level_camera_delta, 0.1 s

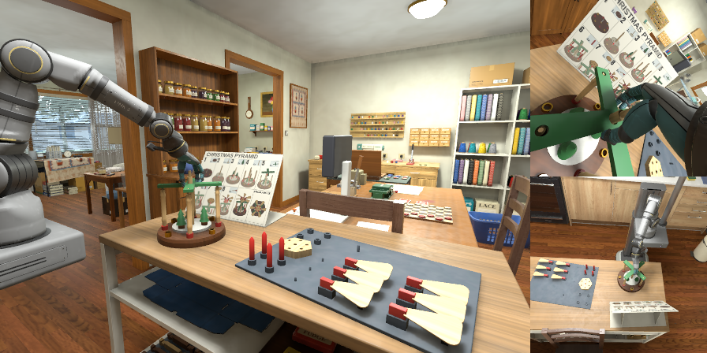R -253 164 905, 1 100 1, 57 -1 82, 49, tips 11 9 104, 20 71 106, 5 71 106. Base. Camera 1190, 0 16 99, 100 0 0

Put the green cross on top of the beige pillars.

R500507500500500500485t500511499i500494500m499494499 B500500500
